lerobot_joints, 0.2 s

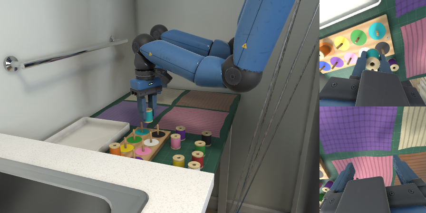R joints 1 9 98 0 -106 -1, 487 -226 112, 0 0 -100, 0 -100 0, 94. L joints -24 9 95 0 -105 -12, 456 51 103, -1 0 -100, -58 -82 0, 30. Torso joints 751. Base. Camera 180 846 437, 26 -90 -35, -96 -27 -3
{"right_j1.pos": 1.5, "right_j2.pos": 8.7, "right_j3.pos": 97.6, "right_j4.pos": 0.0, "right_j5.pos": -106.3, "right_j6.pos": -1.5, "right_grip.pos": 100, "left_j1.pos": -23.7, "left_j2.pos": 9.3, "left_j3.pos": 95.1, "left_j4.pos": -0.1, "left_j5.pos": -104.8, "left_j6.pos": -11.5, "left_grip.pos": 32, "t1.pos": 751.0, "forward.pos": 0.0, "left.pos": 0.0, "turn_left.pos": 0.0}

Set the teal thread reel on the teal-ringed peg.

{"right_j1.pos": 1.5, "right_j2.pos": 8.7, "right_j3.pos": 97.6, "right_j4.pos": 0.0, "right_j5.pos": -106.3, "right_j6.pos": -1.5, "right_grip.pos": 100, "left_j1.pos": -24.9, "left_j2.pos": 13.7, "left_j3.pos": 89.0, "left_j4.pos": 0.0, "left_j5.pos": -102.8, "left_j6.pos": -10.4, "left_grip.pos": 29, "t1.pos": 751.0, "forward.pos": -0.1, "left.pos": 0.0, "turn_left.pos": 0.0}
